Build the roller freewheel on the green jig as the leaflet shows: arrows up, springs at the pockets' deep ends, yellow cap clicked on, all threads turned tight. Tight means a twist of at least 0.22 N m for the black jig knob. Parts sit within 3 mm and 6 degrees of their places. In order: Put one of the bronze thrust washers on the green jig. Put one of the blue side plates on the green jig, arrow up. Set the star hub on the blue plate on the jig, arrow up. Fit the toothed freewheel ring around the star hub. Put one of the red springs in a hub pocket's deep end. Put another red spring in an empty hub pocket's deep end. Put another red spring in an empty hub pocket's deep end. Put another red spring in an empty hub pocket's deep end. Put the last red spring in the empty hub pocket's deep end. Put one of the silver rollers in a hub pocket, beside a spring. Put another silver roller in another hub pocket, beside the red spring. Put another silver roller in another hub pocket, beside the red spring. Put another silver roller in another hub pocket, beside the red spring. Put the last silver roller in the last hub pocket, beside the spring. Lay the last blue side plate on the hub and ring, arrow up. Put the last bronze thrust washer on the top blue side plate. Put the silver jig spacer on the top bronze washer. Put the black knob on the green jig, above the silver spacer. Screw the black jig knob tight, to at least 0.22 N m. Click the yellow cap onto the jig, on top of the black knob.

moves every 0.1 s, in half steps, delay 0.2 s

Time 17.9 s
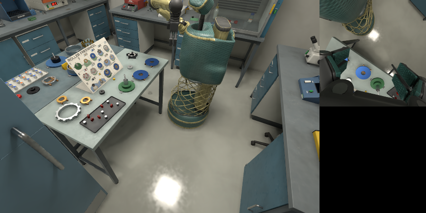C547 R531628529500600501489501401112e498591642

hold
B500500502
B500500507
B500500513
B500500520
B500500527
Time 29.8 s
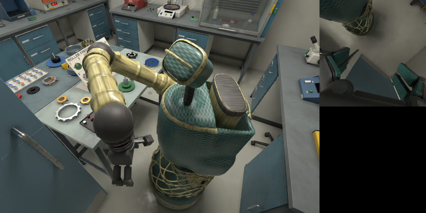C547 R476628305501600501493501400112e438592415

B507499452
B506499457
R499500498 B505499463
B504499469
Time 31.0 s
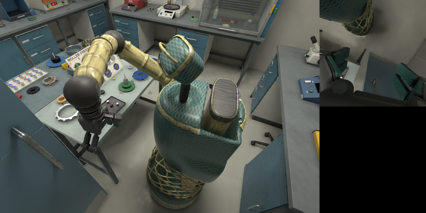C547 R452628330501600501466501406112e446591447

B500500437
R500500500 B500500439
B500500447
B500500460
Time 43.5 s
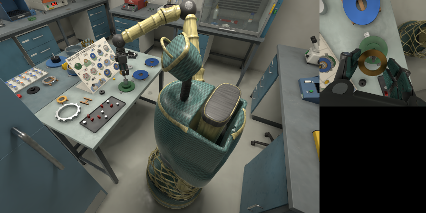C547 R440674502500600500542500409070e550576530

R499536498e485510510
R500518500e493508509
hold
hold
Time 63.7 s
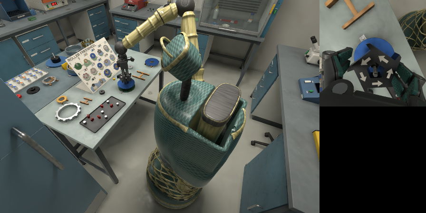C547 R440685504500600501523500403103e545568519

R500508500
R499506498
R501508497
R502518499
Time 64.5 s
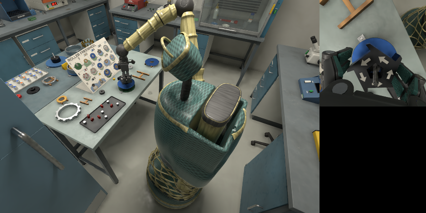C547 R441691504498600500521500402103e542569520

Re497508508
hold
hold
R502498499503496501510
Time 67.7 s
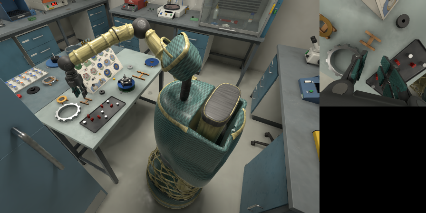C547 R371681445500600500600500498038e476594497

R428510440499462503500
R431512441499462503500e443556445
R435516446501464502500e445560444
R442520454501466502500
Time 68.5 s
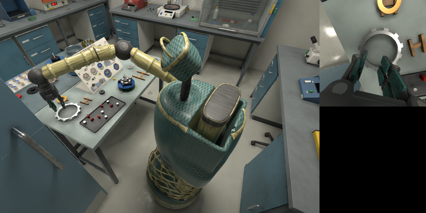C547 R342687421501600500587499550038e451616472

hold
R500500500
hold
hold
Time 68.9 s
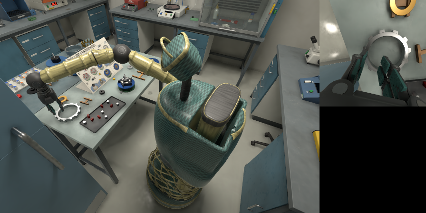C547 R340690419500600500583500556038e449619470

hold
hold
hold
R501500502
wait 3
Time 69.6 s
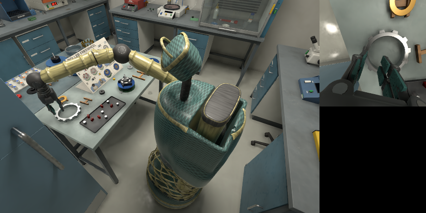C547 R340690419500600500583500556038e449619470

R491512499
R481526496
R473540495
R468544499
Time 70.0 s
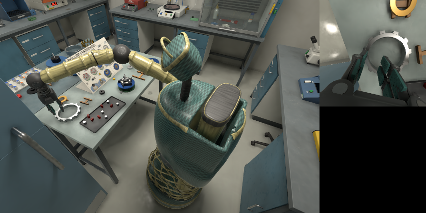C547 R339692419500600500583500556038e449620469

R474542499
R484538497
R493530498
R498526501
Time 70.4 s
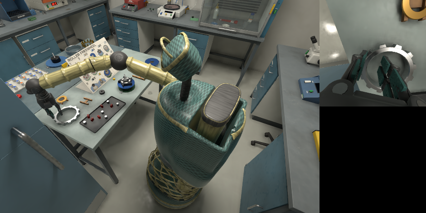C547 R333701419500600500583499556038e444628464

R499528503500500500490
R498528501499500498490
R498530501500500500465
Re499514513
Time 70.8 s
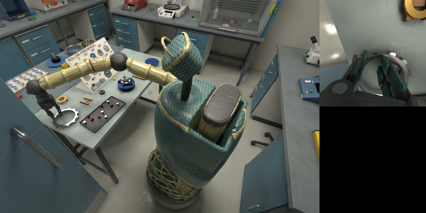C547 R333701418500600500583500556030e444629463

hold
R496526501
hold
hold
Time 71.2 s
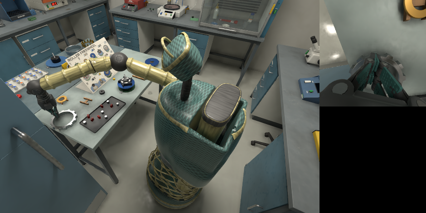C547 R333702419500600501583500555000e444630464

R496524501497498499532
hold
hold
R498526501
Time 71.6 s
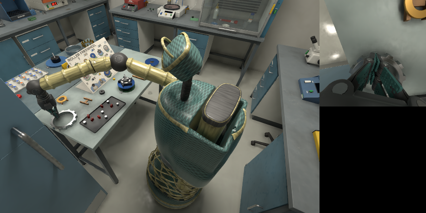C547 R333702418500600500583500556005e443630464

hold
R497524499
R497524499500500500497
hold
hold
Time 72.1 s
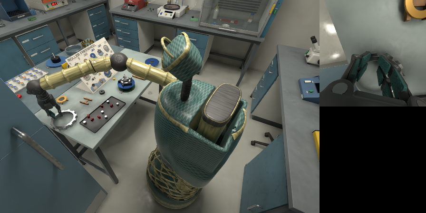C547 R333702419500600500583500556036e444630464

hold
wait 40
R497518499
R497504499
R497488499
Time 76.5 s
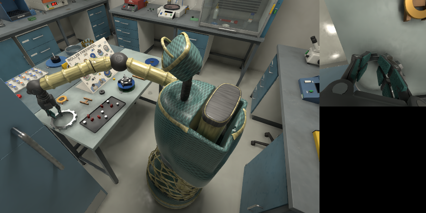C547 R333702419500600500583500556035e444630464

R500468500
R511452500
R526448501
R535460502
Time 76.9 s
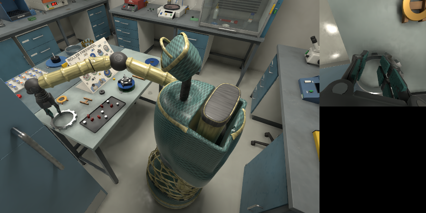C547 R333696419500600500583500556038e445627464

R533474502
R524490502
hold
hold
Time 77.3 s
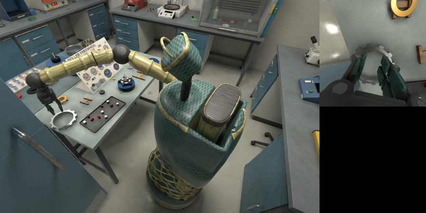C547 R339690419499600500583500556038e448620468

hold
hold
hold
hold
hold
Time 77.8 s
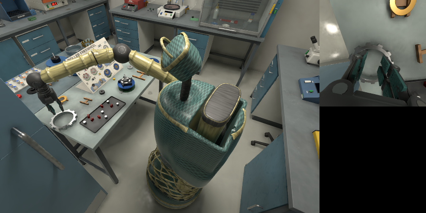C547 R340690419500600500583500556038e449619469

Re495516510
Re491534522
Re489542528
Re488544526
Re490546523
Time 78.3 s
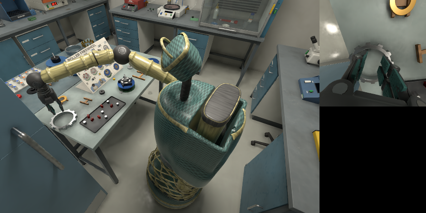C547 R340690419500600500583500556038e448622472

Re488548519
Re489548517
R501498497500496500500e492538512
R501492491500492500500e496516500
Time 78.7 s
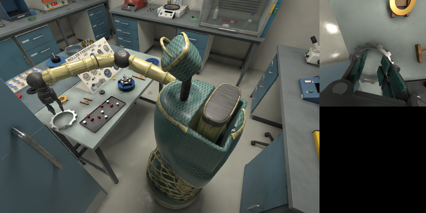C547 R340690419500600500583500556038e446632477

R502488478500486500500e495500487
R507490457500476500500e493498477
R509494445500470500500e491500471
R510498441500468500500e490502467
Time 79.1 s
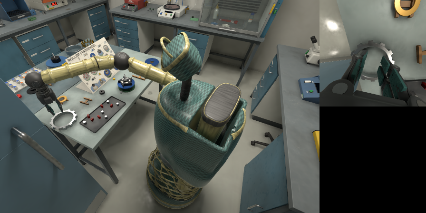C547 R340688415500600500578500563038e445636477

R507500446500472500500e491502469
R506504455500476500500e493504475
R503510469500482500500
R497520482500488500500
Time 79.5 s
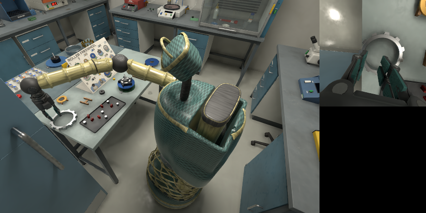C547 R342688403500600500562500578038e443636471

R489530487500494500500
R476544488
R472550487
R476548488e488536475
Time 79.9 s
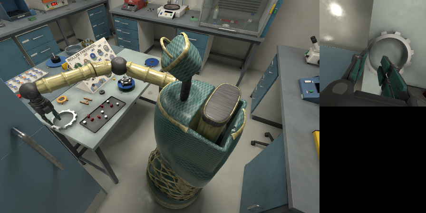C547 R341693399500600500556500583038e441639467

R485540493
R493534498
R498524501
hold
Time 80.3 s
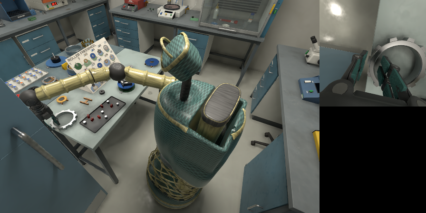C547 R336703397501600500556500583038e439646461

hold
R500498500
R500500500500498500462
hold
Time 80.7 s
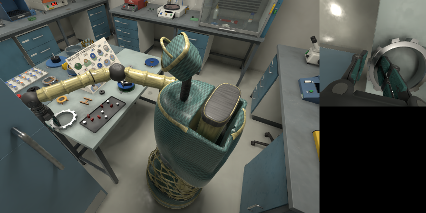C547 R336705397500600500556500583038e439647461

hold
hold
hold
hold
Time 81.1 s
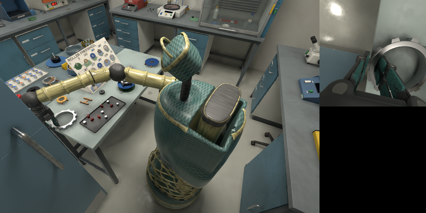C547 R336706397500600500555500583025e439647461

R501490502495500504500
R502480506488500509500
R506464511478500515500
R509452514471500520500e526498602
R513446517469500520500e532502608
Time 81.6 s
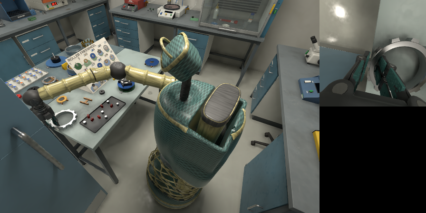C547 R336704398496600494556507583025e439646465

R515448518469498520500e535508604
R517448521469498520500e536516600
R517450523467500521500
R519452527467500521500
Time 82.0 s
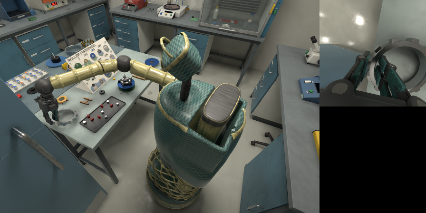C547 R339694401481594472552534578025e445647487

R521454528469498520500
R522458530469498520500e545546586
R524458534469500520500e546554581
R524460536469500520500
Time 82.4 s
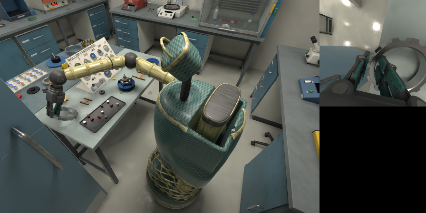C547 R342685406467581451545559567025e454652507

R524458534471500520500
R521450526478498515500
R518442519485500510500e524512529
R522424519493504505500e519480521
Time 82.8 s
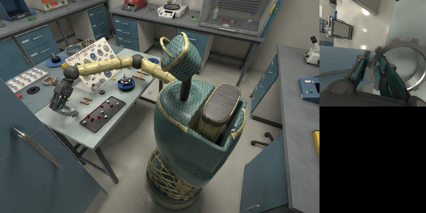C547 R347678414456562435535578551025e464664523

R531414525499510503500e527452526
R547418540503514501500e543440539
R563432553502516499500
R572442567502516499500
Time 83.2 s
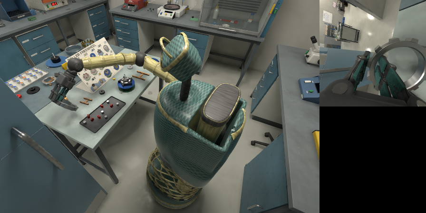C547 R352663419451557434534582545025e470662529

R576450570502516499500e582460563
R579458568502516499500e582470559
R579462568500516500500e585472555
R578464571502516499500e591474555
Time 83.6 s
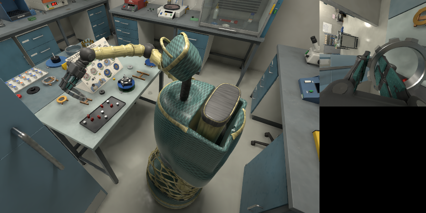C547 R367652432443557441540582541025e485652542

R579466573502516499500e591476549
R581470572502516499500e594480546
R580470570502516499500e597482542
R581470572502516499500e598486538
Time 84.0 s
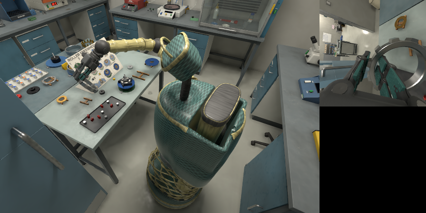C547 R384646448435557449545582535025e504647554

R581472572502516499500
R581476572500516500500
R581478572500516500500e602498526
R581480574501518497500e603502523
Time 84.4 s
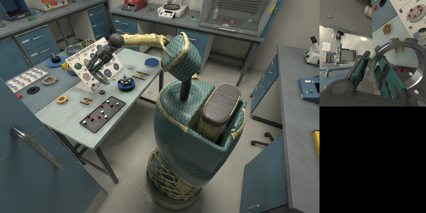C547 R401641464430557458549582529025e526644563

R580486575501518497500e605502518
R581490572502518499500e608508515
R581496572502518499500e609512510
R581506574500520500500e615516506
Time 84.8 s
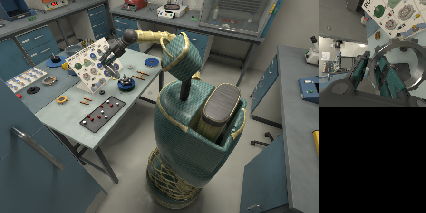C547 R418638480425557467552582522025e549644568

R578518571499520498500e612524502
R570540566501520497500e600532499
R557558553501520497500
R535568532499516498500
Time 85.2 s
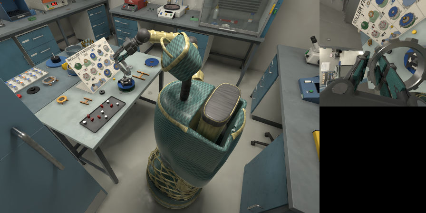C547 R435642495420557479555582514025e574648569

R518566514499510498500
R506552504500506496500
R503532501
R503512497
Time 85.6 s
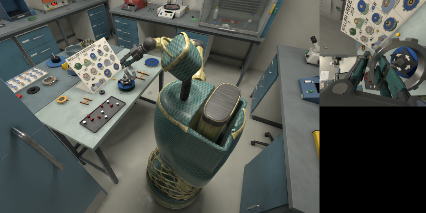C547 R442657502418556487555583509025e589655569

hold
hold
hold
R502494499
hold
